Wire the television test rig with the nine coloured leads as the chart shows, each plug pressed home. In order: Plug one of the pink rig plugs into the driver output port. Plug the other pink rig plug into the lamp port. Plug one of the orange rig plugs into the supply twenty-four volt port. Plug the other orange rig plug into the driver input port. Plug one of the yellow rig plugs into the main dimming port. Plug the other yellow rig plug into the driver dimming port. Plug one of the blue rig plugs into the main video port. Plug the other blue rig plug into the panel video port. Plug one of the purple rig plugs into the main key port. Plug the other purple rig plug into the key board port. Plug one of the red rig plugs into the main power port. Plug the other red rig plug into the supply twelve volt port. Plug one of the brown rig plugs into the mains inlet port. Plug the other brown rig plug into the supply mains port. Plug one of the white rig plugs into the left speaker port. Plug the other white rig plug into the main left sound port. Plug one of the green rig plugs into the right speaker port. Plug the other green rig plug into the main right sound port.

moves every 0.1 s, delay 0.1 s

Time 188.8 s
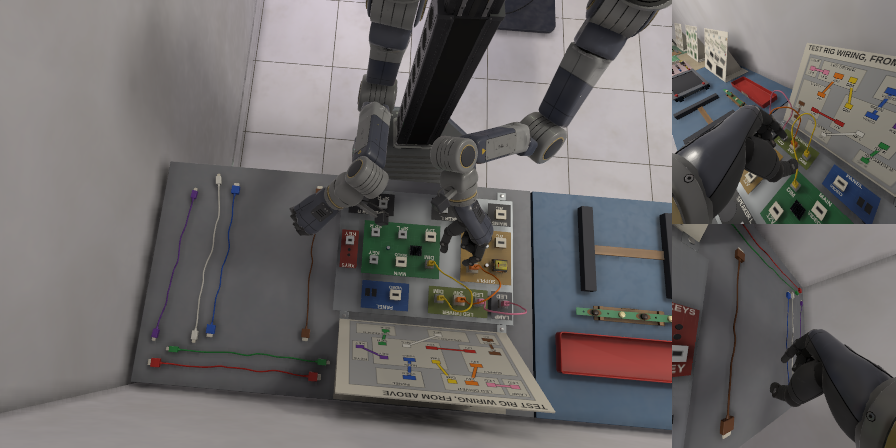C576 R483775323465588531435501424022t515521624i515573625m506543574r490540566l478539560e526760398 L568748296474586456417504556023t515479625i515426625m506456574r490460566l478461559e617747365

R498503505502501503500 L509461495499517503500e513495488
L509461495498517503500e510494489
L508462495498516504500e508493488
L508462495499516504500
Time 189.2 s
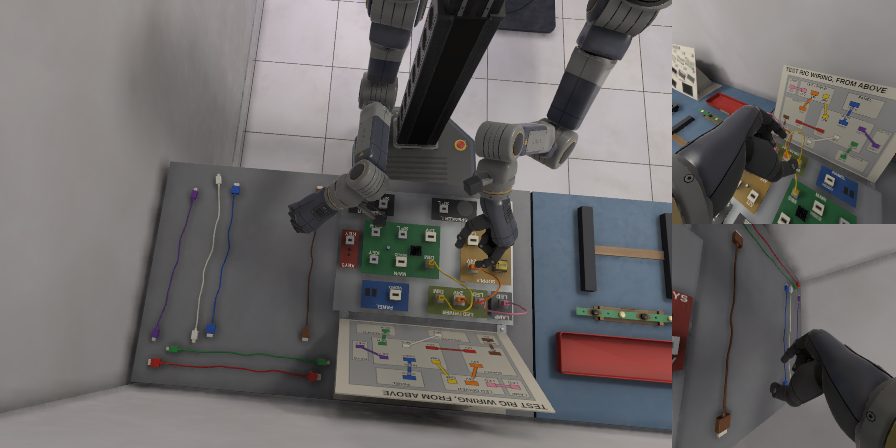C576 R482776325462586534434500425022t515521624i515573625m506543574r490540566l478539560e527760399 L571731294459583463434502575023t515479625i515426625m506456574r490460566l478461559e622745361

R500500501 L508462496499516504500
L508464496498515504500
L506473497499511502500
R501499501 L504483499499507501500
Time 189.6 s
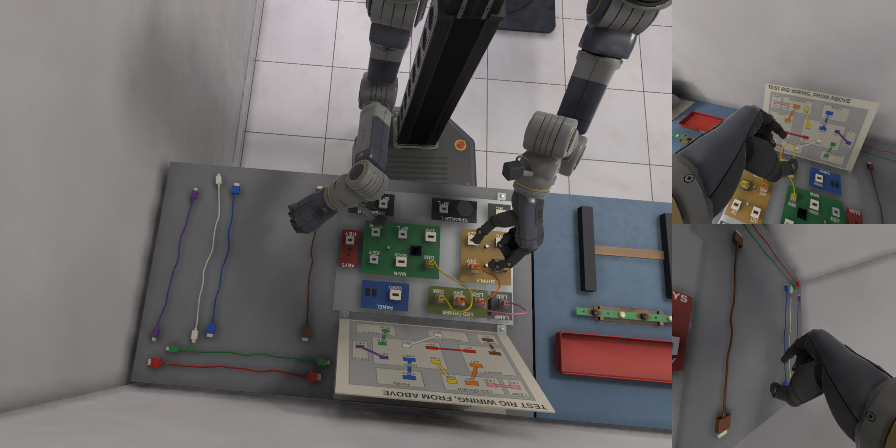C576 R482776325462586534434500425022t515521624i515573625m506543574r490540566l478539560e527760399 L573715292447580472453500588023t515479625i515426625m506456574r490460566l478461559e625740354

L502492500500504501500
hold
L501499501
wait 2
B501499495
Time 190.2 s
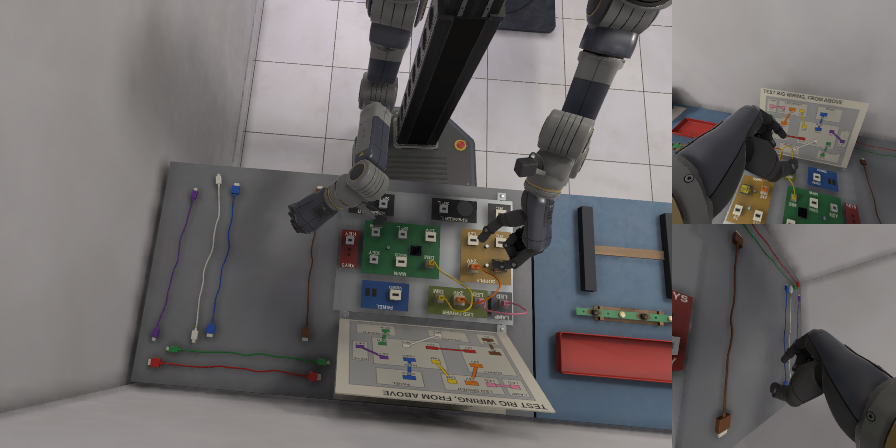C576 R482776325462586534434500425022t515521624i515573625m506543574r490540566l478539560e527760399 L574712292445580475458500591023t515479625i515426625m506456574r490460566l478461559e625738352

B504498486
B507497476
B510495467
B512493458
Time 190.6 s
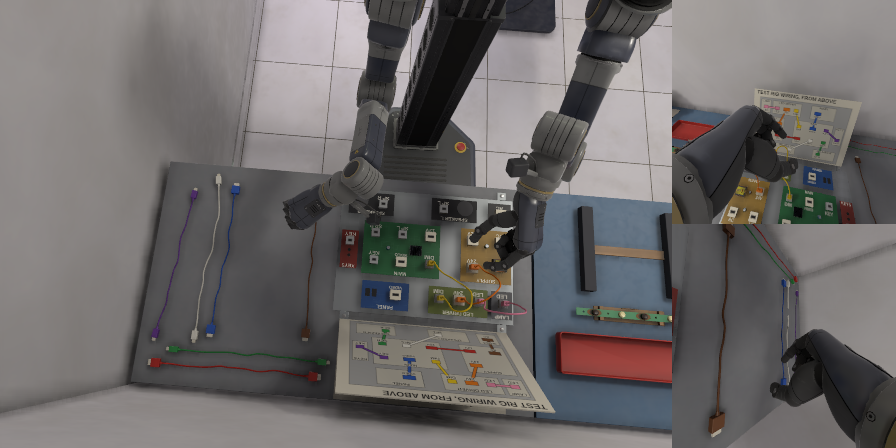C576 R477776328463586535431500428022t515521624i515573625m506543574r490540566l478539560e525760400 L568711291444580477462500592023t515479625i515426625m506456574r490460566l478461559e621738349

B514492449
B516491442
L500499502 B518490436
B519489431
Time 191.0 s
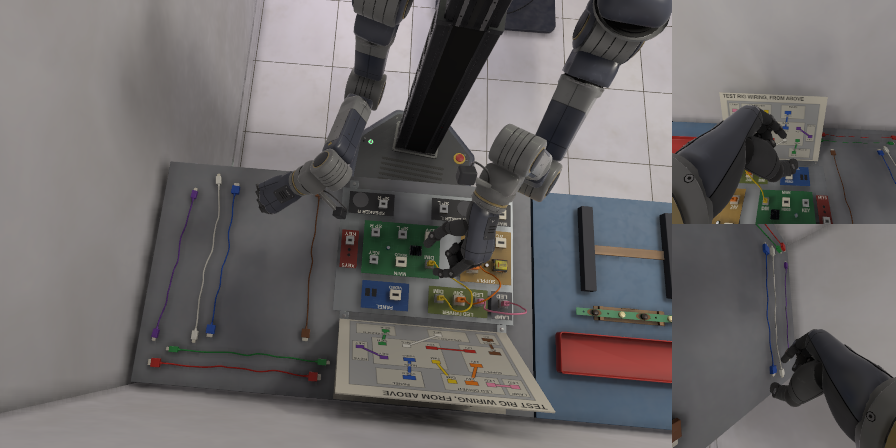C576 R460776338469586540421500439022t515521624i515573625m506543574r490540566l478539560e518760403 L544712288441580486476500597023t515479625i515426625m506456574r490460566l478461559e605738338

B520489427
B521488424
B522487422
B522487421
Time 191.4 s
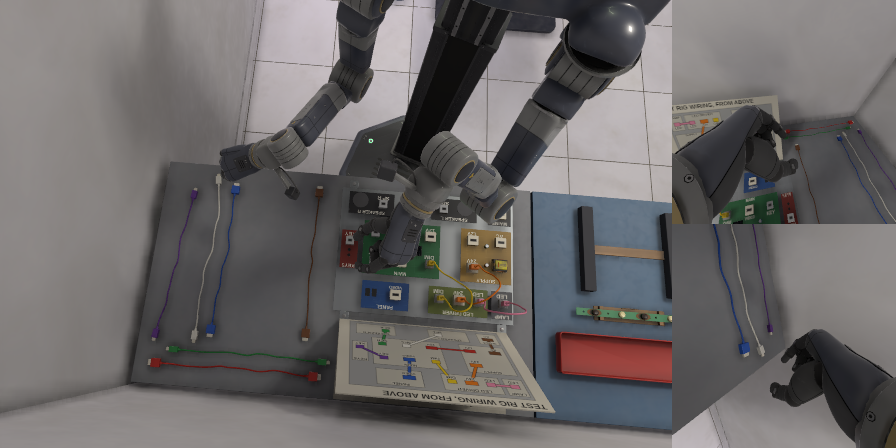C576 R438776359479586546409500458022t515521624i515573625m506543574r490540566l478539560e509760409 L508712292440580499498500600023t515479625i515426625m506456574r490460566l478461559e580738326

B521488422
B520488425
B520489429
B519490433
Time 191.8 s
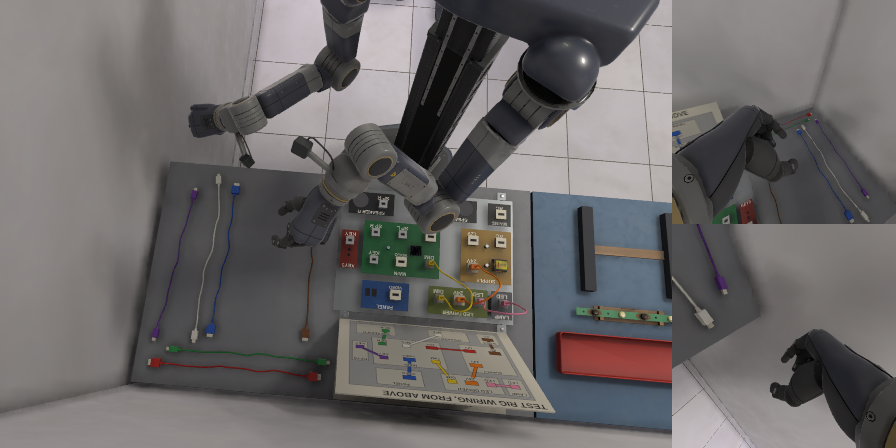C576 R420776387491586550402500481022t515521624i515573625m506543574r490540566l478539560e501760418 L472712304441580514522500597023t515479625i515426625m506456574r490460566l478461559e549738320

L501499500500500501500 B517490439
B515491446
B513493453
B511494461
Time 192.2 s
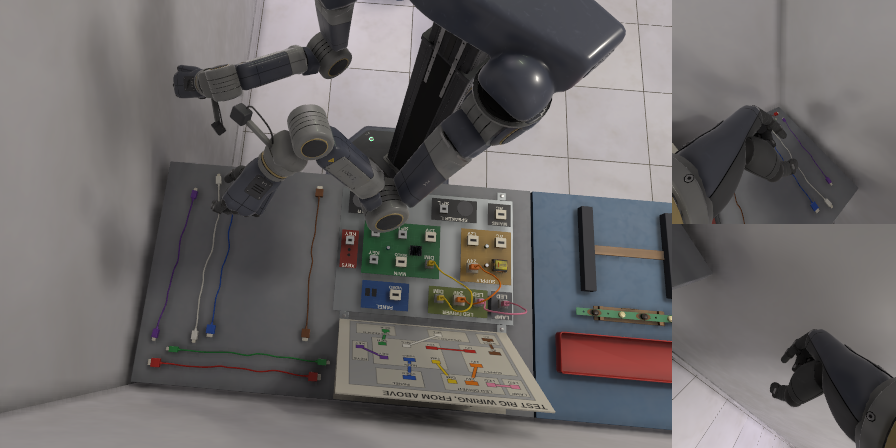C576 R410776411500586551400500500022t515521624i515573625m506543574r490540566l478539560e496760426 L446712320444579525541500591023t515479625i515426625m506456574r490460566l478461559e525738321

B508496471
L503500499 B505497481
B503499490
hold
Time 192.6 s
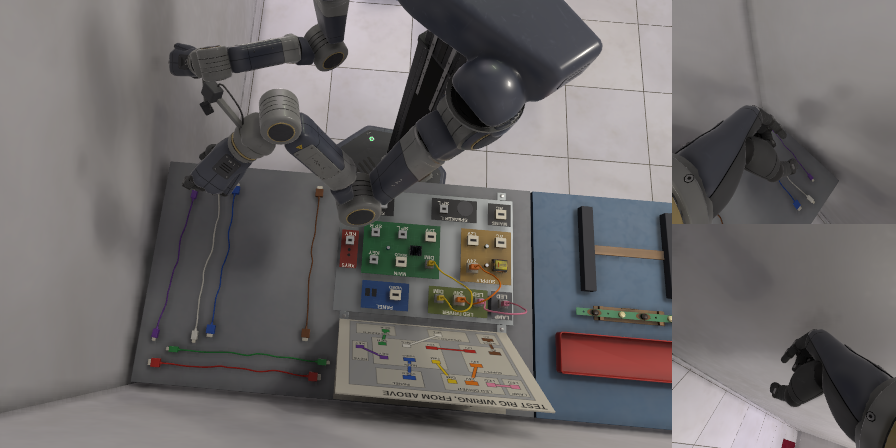C576 R407776424505586550400500510022t515521624i515573625m506543574r490540566l478539560e494760431 L434712330447579530549500587023t515479625i515426625m506456574r490460566l479461559e513738323

hold
hold
hold
hold
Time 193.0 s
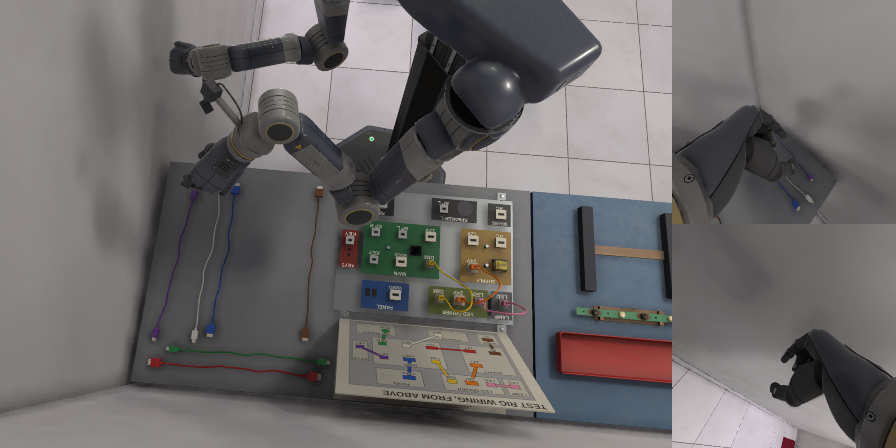C576 R408776424505586551401500510022t515521624i515573625m506543574r490540566l478539560e494760431 L434712330447579530550500587023t515479625i515426625m506456574r490460566l478461559e513738323

R503500493
R507501483
R511502470501500500500
R514502459
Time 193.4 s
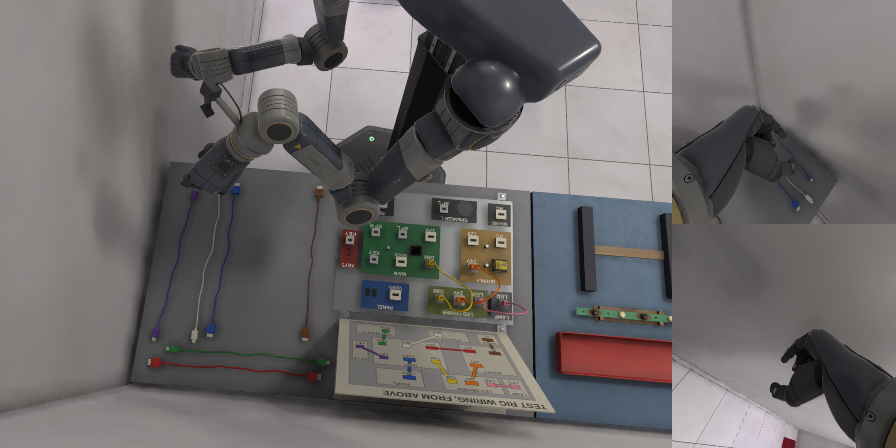C576 R409776421505586551401500510022t515521624i515573625m506543574r490540566l478539560e494760431 L434712330447579530550500587023t515479625i515426625m506456574r490460566l478461559e513738323

R515502454501500500500
R516503453501501500500
R516504453501501500500
R516503453501500499500
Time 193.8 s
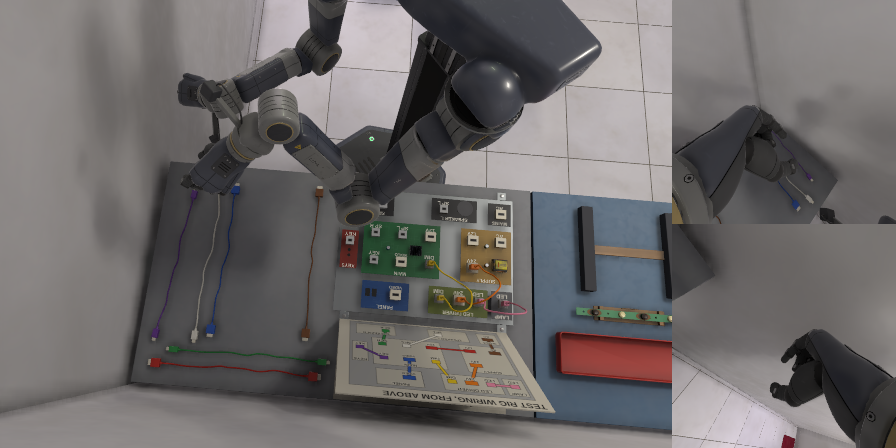C576 R415778401505585552401500511022t515521624i515573625m506543574r490540566l478539560e489759426 L434712330447579530550500587023t515479625i515426625m506456574r490460566l478461559e513738323

R516503453501500499500
R516503453
R516503453
R516503453501500500500
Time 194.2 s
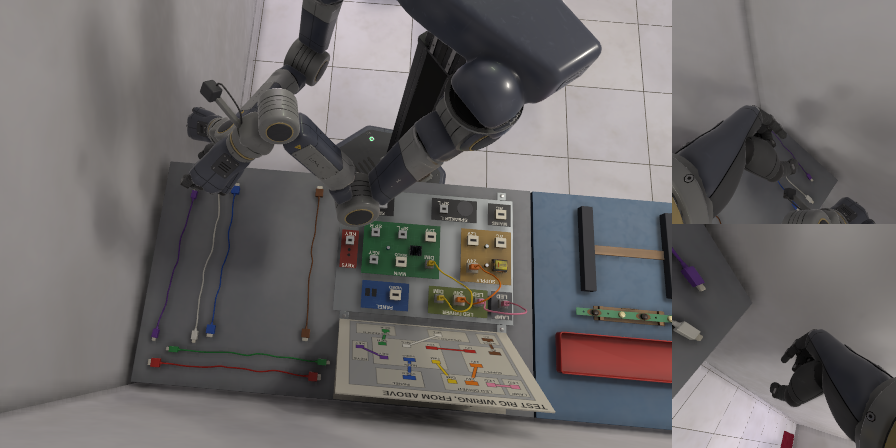C576 R422779380506584554401500511022t515521624i515573625m506543574r490540566l478539560e482756416 L434712330447579530550500587023t515479625i515426625m506456574r490460566l478461559e513738323

R516503453
R516504454500501499500
R515505457500501499500
R513508462
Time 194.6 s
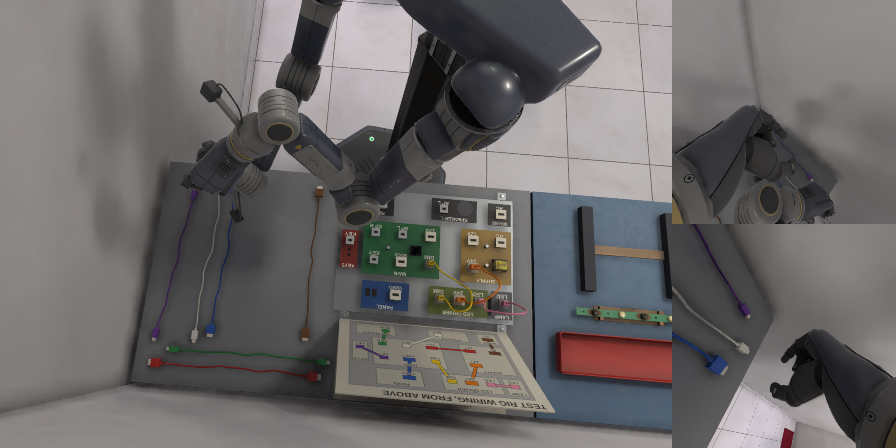C576 R429781359506583555401500512022t515521624i515573625m506543574r490540566l478539560e479749401 L434712330447579530550500587023t515479625i515426625m506456574r490460566l478461559e513738323

R509516474500500500500
R506522486
R503520495
R501514500
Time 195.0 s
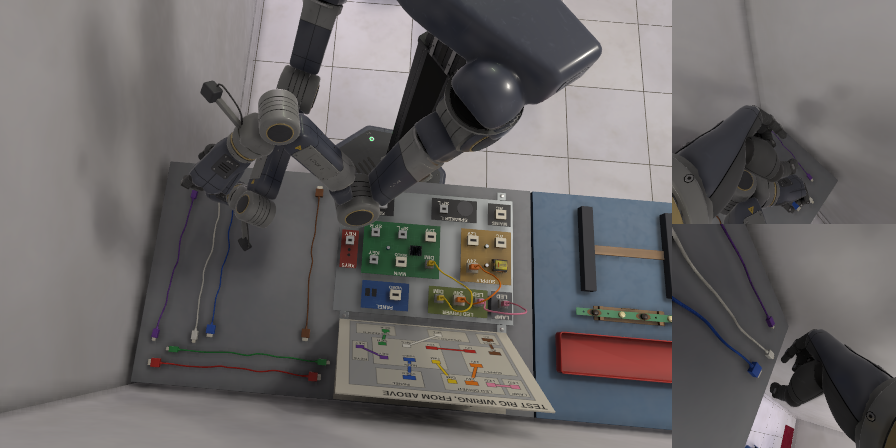C576 R434788347507582556401500512022t515521624i515573625m506543574r490540566l478539560e479743390 L434712330447579530550500587023t515479625i515426625m506456574r490460566l478461559e513738323

R500507501
hold
hold
hold
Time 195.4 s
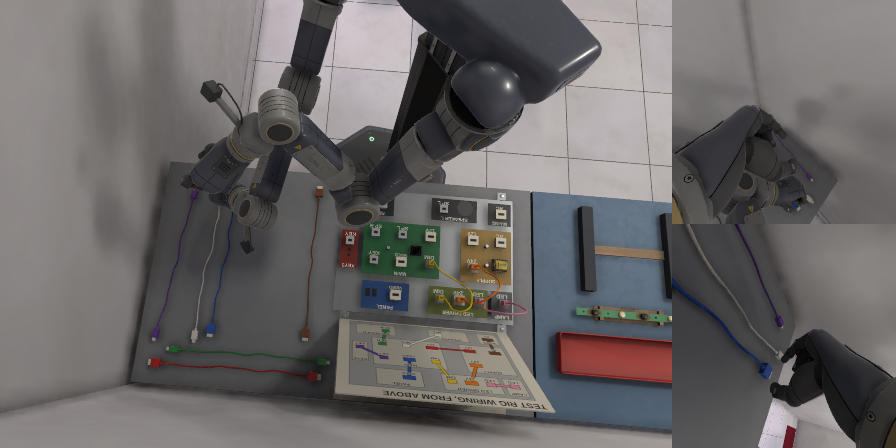C576 R434792346507583556401500512022t515521624i515573625m506543574r490540566l478539560e480743390 L434712330447579530550500587023t515479625i515426625m506456574r490460566l478461559e513738323

hold
hold
R500499502
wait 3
R501509501t500505500i500495500
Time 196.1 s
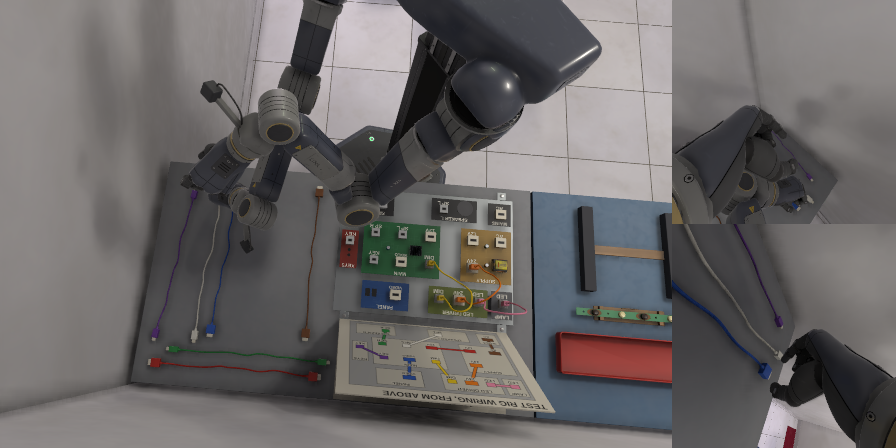C576 R434792347507583556401500512022t515521624i515573625m506543574r490540566l478539560e480743390 L434712330447579530550500587023t515479625i515426625m506456574r490460566l478461559e513738323

R501518500
R501517500t500505500i500495500
R501512500t500504500i500495500
R501506501t500504500i500495500
